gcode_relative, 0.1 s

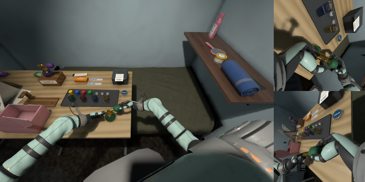R 430 -85 92, 2 100 2, 80 0 -60, 28, tips 14 16 105, 17 57 106, 5 57 105. L 429 -2 92, -6 -100 -2, -39 1 92, 11, tips 15 -23 90, 14 -56 91, 6 -37 62. Base. Head -24 48. Camera 89 -32 652, 57 -27 -77, -41 -91 2

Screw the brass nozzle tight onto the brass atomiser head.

T1 G91 G1 X0.0 Y0.0 Z0.0 A0.0 B0.0 C0.0 S14.3
T1 M100 (thumb) -0.5 -11.0 2.5
T1 M100 (index) 0.1 7.5 2.0
T1 M100 (middle) 0.4 3.5 1.0
T2 G91 G1 X0.0 Y0.0 Z0.0 A0.0 B0.0 C0.0 S24.1
T2 M100 (thumb) -0.1 3.7 0.5
T2 M100 (index) -0.1 -3.4 0.0
